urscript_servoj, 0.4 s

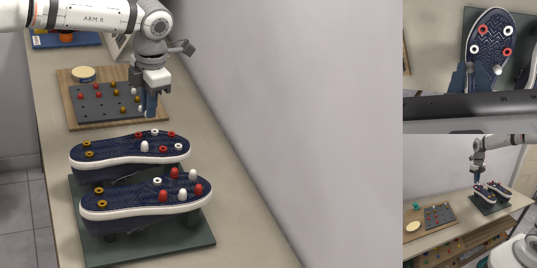R joints -10 11 92 0 76 -2, 538 87 980, 1 1 -100, 21 -98 0, 14. Torso joints 294. Base. Camera 281 -868 1663, 30 74 -60, 95 -31 10
servoj([-0.1780, 0.1949, 1.6031, 0.0038, 1.3350, -0.0341])
rq_move(222)
set_torso([0.294])
set_base([0.000, 0.000, 0.0000])

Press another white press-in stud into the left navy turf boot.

servoj([0.0333, 0.1520, 1.6633, -0.0024, 1.3223, -0.2439])
rq_move(255)
